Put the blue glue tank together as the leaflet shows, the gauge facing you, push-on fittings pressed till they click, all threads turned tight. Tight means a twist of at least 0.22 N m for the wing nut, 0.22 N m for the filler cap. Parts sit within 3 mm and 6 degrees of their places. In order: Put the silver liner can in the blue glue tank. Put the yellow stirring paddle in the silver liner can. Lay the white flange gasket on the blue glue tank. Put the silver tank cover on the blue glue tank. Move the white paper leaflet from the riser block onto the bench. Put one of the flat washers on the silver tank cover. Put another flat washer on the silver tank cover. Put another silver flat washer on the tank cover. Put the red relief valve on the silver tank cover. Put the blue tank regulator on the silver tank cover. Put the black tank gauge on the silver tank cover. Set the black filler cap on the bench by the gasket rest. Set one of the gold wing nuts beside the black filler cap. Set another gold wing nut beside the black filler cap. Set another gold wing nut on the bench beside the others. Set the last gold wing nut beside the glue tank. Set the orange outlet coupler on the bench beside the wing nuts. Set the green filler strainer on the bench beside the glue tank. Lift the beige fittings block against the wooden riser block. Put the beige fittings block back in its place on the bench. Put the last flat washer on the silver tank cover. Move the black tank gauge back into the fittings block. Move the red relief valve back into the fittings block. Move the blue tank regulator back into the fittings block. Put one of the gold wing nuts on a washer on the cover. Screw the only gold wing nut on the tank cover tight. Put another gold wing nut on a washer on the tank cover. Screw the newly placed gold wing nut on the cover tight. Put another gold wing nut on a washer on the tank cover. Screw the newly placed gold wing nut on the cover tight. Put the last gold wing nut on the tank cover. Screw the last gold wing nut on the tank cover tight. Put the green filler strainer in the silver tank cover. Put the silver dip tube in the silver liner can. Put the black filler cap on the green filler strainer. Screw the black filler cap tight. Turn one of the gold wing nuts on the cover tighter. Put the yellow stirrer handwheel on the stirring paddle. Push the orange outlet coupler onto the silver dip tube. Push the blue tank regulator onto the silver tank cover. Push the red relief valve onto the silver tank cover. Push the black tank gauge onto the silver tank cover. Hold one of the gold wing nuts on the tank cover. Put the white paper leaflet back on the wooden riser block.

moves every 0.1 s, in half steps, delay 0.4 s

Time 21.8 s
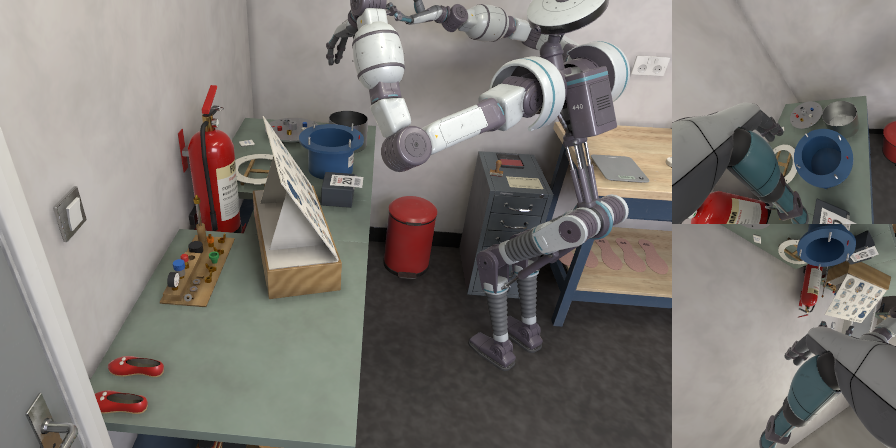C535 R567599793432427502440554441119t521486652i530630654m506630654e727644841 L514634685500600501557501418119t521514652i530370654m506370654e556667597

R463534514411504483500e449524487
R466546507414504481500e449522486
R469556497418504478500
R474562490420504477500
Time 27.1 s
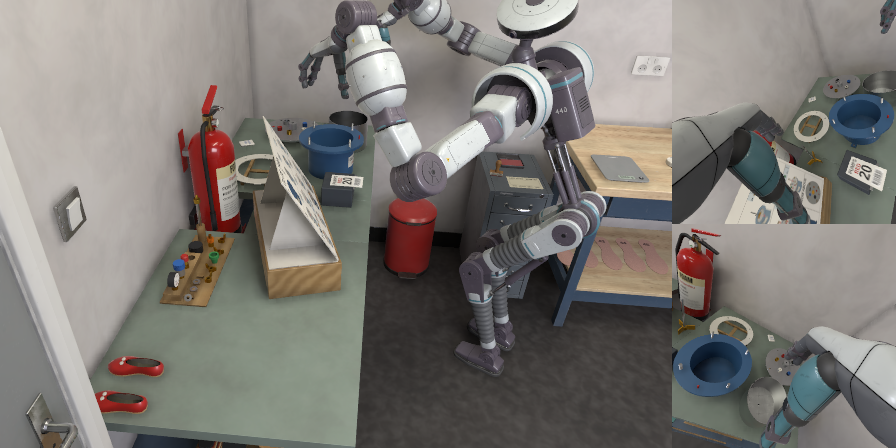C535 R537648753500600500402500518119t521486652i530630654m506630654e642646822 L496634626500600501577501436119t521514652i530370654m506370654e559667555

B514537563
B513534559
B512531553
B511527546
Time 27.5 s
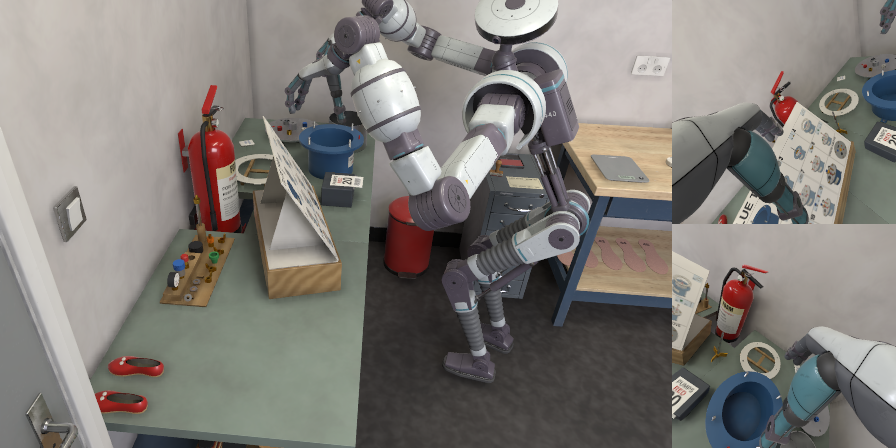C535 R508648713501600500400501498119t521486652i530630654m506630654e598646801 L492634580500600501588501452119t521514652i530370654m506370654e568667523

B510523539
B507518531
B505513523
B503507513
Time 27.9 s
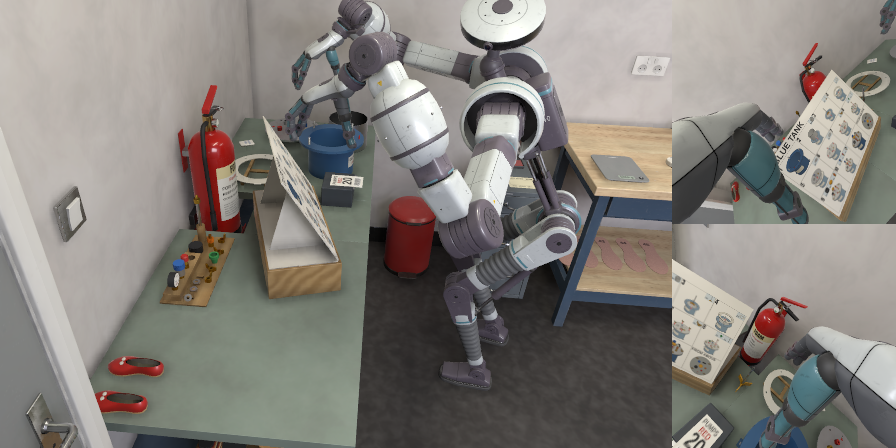C535 R491648675501600500402501482119t521486652i530630654m506630654e563646776 L497634542500600501594501467119t521514652i530370654m506370654e581667498

hold
hold
hold
hold
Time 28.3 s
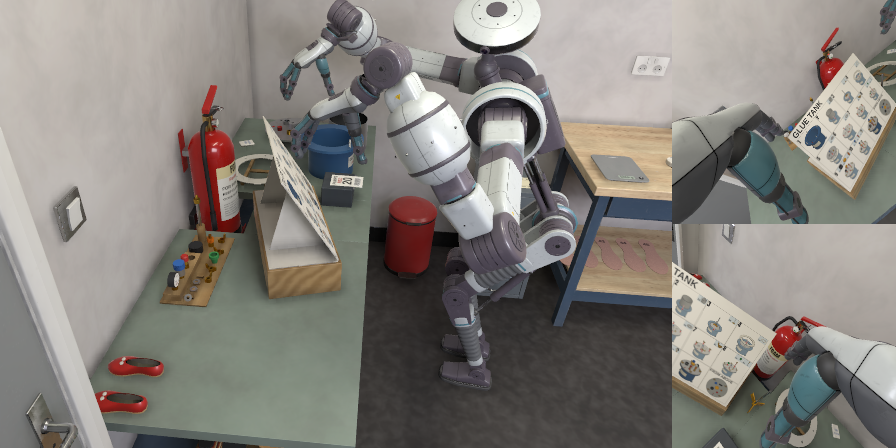C535 R484648655500600500403501474119t521486652i530630654m506630654e546646760 L502634523500600501597501475119t521514652i530370654m506370654e590667484

hold
E499500
E489500
E466500
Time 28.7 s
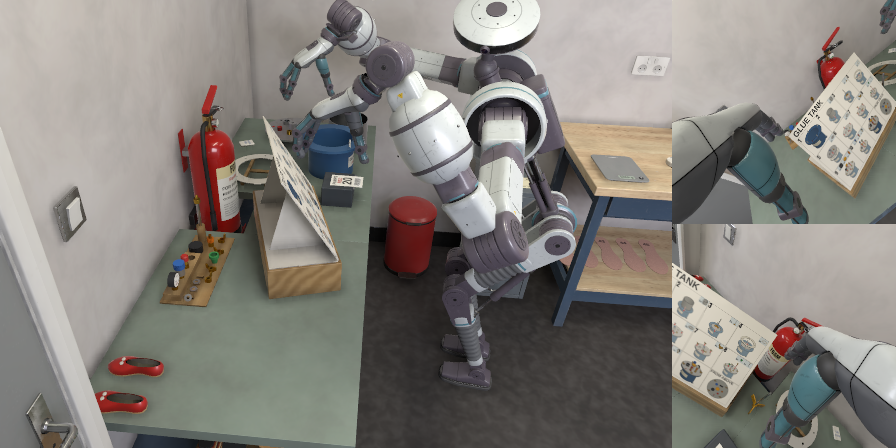C535 R484648656500600500403500474119t521486652i530630654m506630654e545646759 L502634524499600500597501475119t521514652i530370654m506370654e591667483

E435501
E402501
E373501
E351501
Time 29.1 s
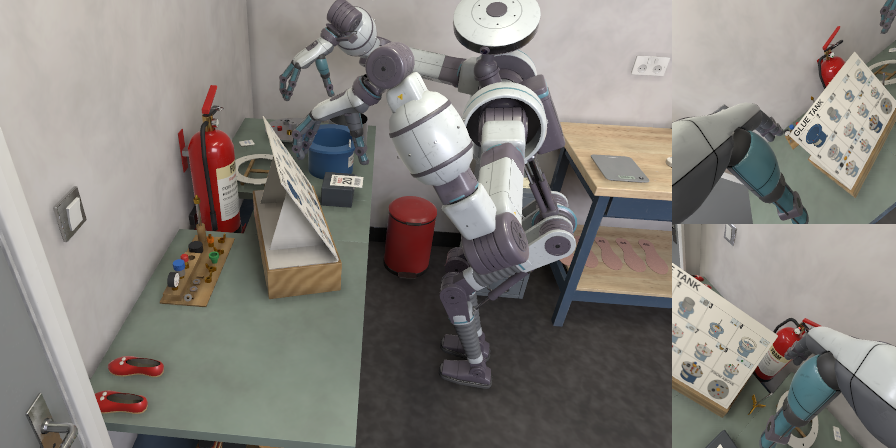C535 R484648655500600500403500474119t521486652i530630654m506630654e545646759 L502634523500600501597501475119t521514652i530370654m506370654e591667483

E339501
E337502
E347502
E366501
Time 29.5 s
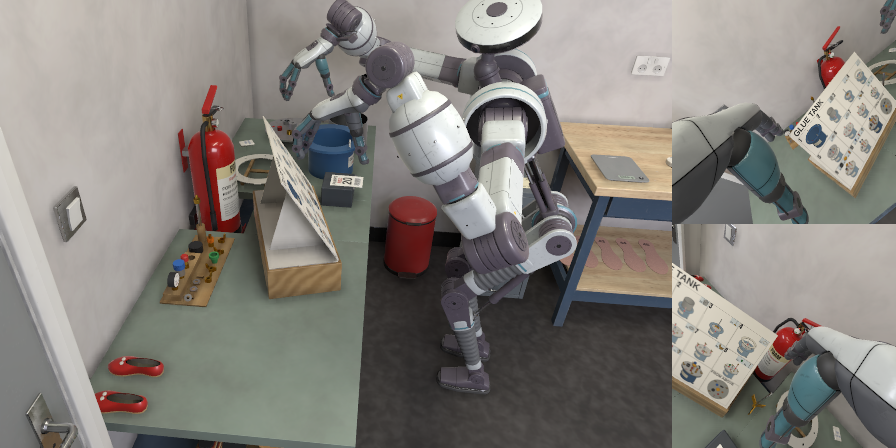C535 R484648655500600500403500474119t521486652i530630654m506630654e545646759 L502634523500600500597501475119t521514652i530370654m506370654e591667483

E393501
E428500
hold
hold
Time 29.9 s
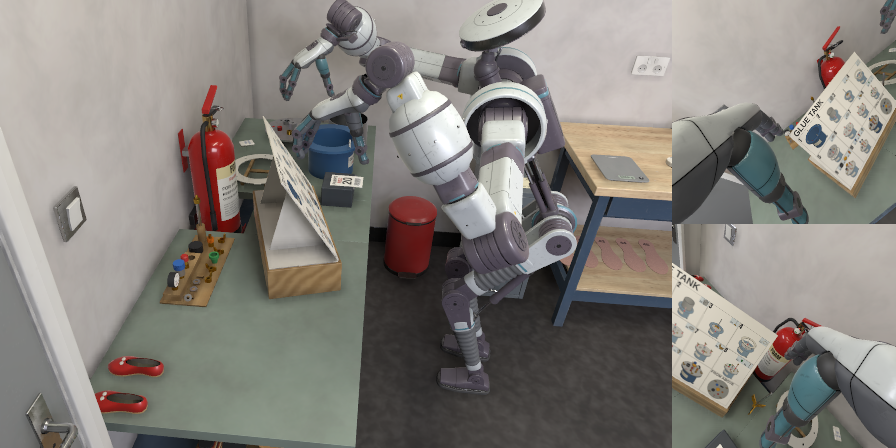C535 R484648655500600500403500474119t521486652i530630654m506630654e545646759 L502634523500600500597501475119t521514652i530370654m506370654e591667483

hold
hold
hold
hold
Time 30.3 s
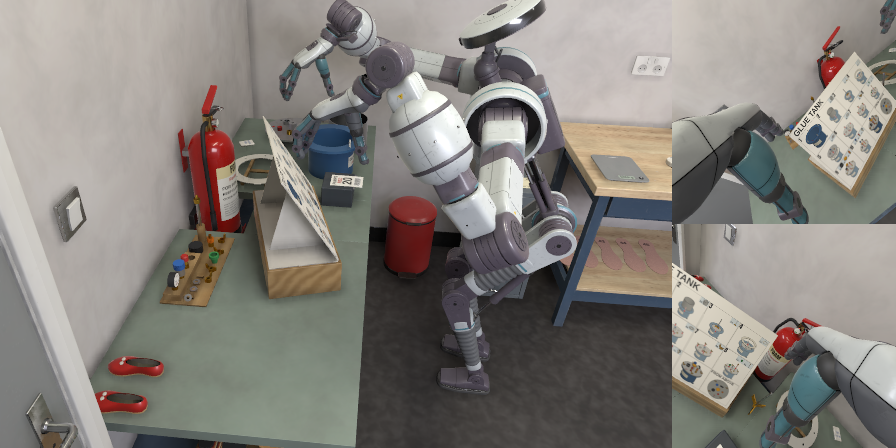C535 R484648655500600500403500474119t521486652i530630654m506630654e545646759 L502634523500600500597501475119t521514652i530370654m506370654e591667483

hold
R501480512500502500500t500503501i500497501m500496500
R504460530500504498500t500506501i500493501m500493500
R508460562501506498500t500510501i500490501m500490500
R512480588501506496500t500511501i500490500m500489500
R513504606501508496500t500511500i500490500m500489500
R512520612501510496500t500511500i500490500m500489500e555518579
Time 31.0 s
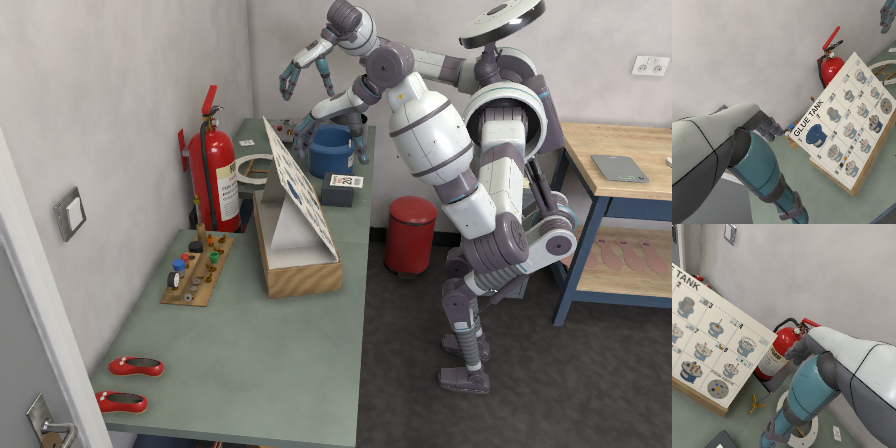C535 R484648655500600500403500474119t521486652i530630654m506630654e545646759 L502634523500600500597501475119t521514652i530370654m506370654e591667483

R514534610502510493500t500511500i500489500m500489500
R513538608502512493500t500510500i500489500m500489500
R512546604502514493500t500511500i500489500m500489500
R512546604502516491500t500510500i500489500m500489500
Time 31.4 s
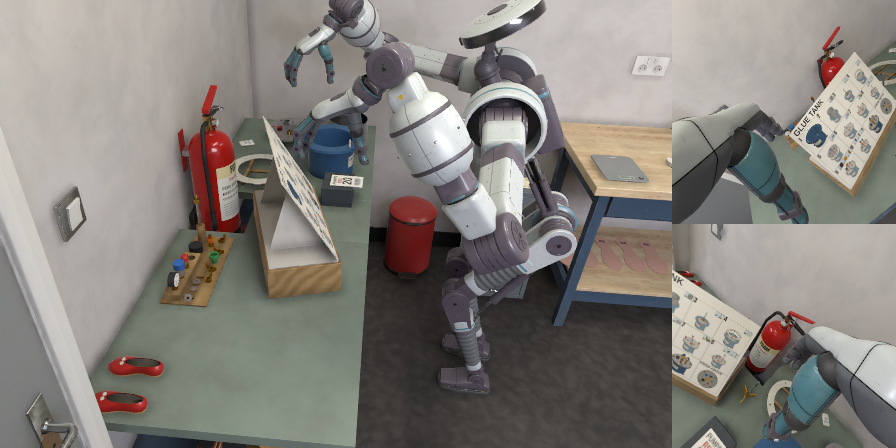C535 R486642672502600500402502479097t522499654i530616655m506617654e551645769 L502634523499600501597501475119t521514652i530370654m506370654e591667483

R512550602502516491500t500509500i500489500m500489500
R512552602502518491500t500509500i500489500m500489500e562522554
R512556602501520489500t500509500i500493500m500489500e563522552
R512556602499520490500t500509500i500494500m500495500e561522544
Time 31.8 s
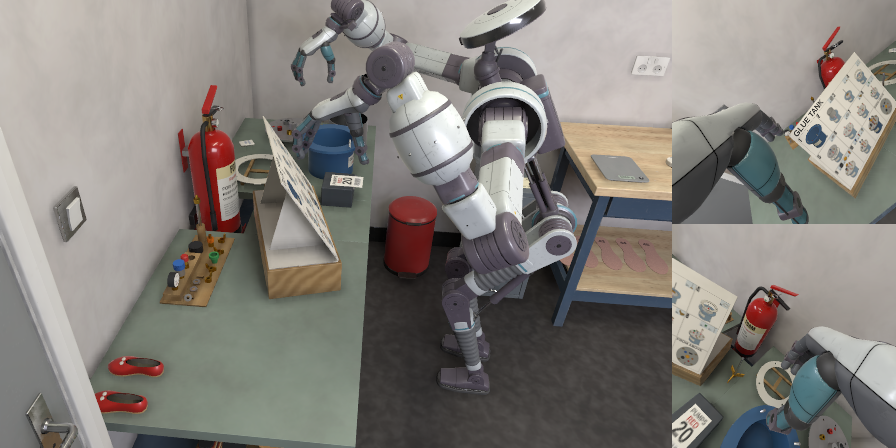C535 R489650694506600501401506487070t522512653i530602655m506603654e563651784 L502634523499600501597501475119t521514652i530370654m506370654e591667483

R511556600499520490500t500499500i500498500m500499500e560524540
R511556600499520490500t500508498i500491498m500496499e562520540
R511558600499520490500t500501500i500498500m500498500e561520536
R511556600499520490500m500499500e557518531
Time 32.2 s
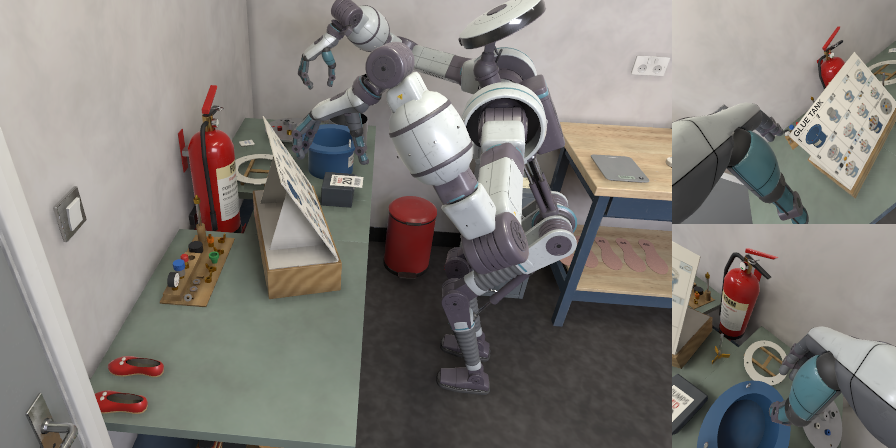C535 R492659713512599500401512498049t522522654i530591655m506591655e576656795 L502634523499600501597501475119t521514652i530370654m506370654e591667483

R511558600500518492500t501510498i500495499m500497499e559518530
R511560600500516492500t500501500i500501500m499500500e561516530
R511558600500514494500t500501500m500500501e558512526
R511556600500514494500t499496501m500501501
